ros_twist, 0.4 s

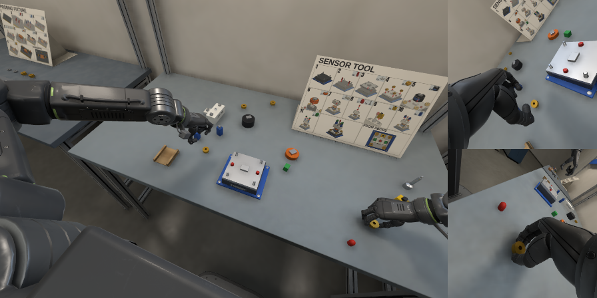R 464 -320 14, 0 -1 -100, 1 100 -1, 21, tips 13 20 104, 20 53 105, 5 53 105, -9 34 55, -18 33 49. L 491 257 132, 0 0 -100, -92 40 0, 20, tips 14 -17 90, 14 -62 92, 5 -36 62, -9 -34 55, -18 -32 50. Base. Head 22 50. Camera 125 28 591, 59 24 -77, 37 -93 0

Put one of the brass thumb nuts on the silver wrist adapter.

right_twist: {linear: {x: -0.002, y: 0.001, z: 0.117}, angular: {x: 0.00, y: 0.00, z: 0.00}}
right_gripper: {position: 0.005}
right_thumb: {thumb_x: 0.001, thumb_y: 0.001, thumb_z: -0.002}
right_index: {index_x: 0.000, index_y: -0.001, index_z: -0.002}
right_middle: {middle_x: 0.000, middle_y: -0.002, middle_z: -0.002}
right_ring: {ring_x: 0.000, ring_y: 0.000, ring_z: -0.002}
right_little: {little_x: -0.001, little_y: -0.001, little_z: -0.004}
left_twist: {linear: {x: 0.000, y: 0.000, z: 0.000}, angular: {x: 0.00, y: 0.00, z: 0.00}}
left_gripper: {position: 0.020}
left_thumb: {thumb_x: 0.000, thumb_y: 0.000, thumb_z: 0.000}
left_index: {index_x: 0.000, index_y: 0.000, index_z: 0.000}
left_middle: {middle_x: 0.000, middle_y: 0.000, middle_z: 0.000}
left_ring: {ring_x: 0.000, ring_y: 0.000, ring_z: 0.000}
left_little: {little_x: 0.000, little_y: 0.000, little_z: 0.000}
cmd_vel: {linear: {x: 0.000, y: 0.000}, angular: {z: 0.000}}
head: {pan: 0.00, tilt: 0.00}
